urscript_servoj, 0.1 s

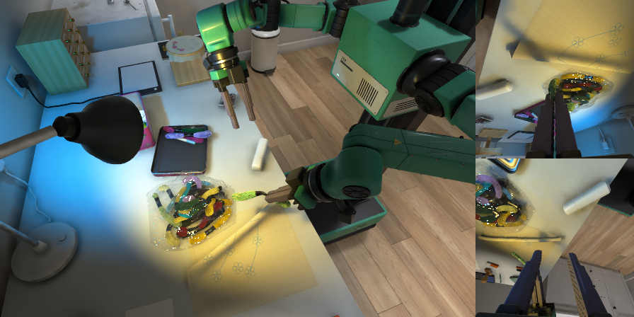R joints 93 21 -70 81 110 -89 -42, 494 39 210, -13 48 -87, -97 -26 0, 40. L joints -36 102 38 120 108 -52 -16, 494 235 138, 38 -44 -81, 77 64 1, 2. Torso joints 623. Camera 660 493 659, -19 -59 -78, -94 33 -2
servoj([1.6195, 0.3738, -1.2199, 1.4085, 1.9143, -1.5582, -0.7280]) # right
rq_move(129) # right
servoj([-0.6318, 1.7724, 0.6711, 2.1028, 1.8772, -0.9060, -0.2858]) # left
rq_move(249) # left
set_torso([0.623])

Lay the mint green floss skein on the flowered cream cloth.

servoj([1.6260, 0.3840, -1.2114, 1.4032, 1.9235, -1.5780, -0.7357]) # right
servoj([-0.6247, 1.6713, 0.6130, 2.0802, 1.7613, -0.8794, -0.2316]) # left
rq_move(255) # left
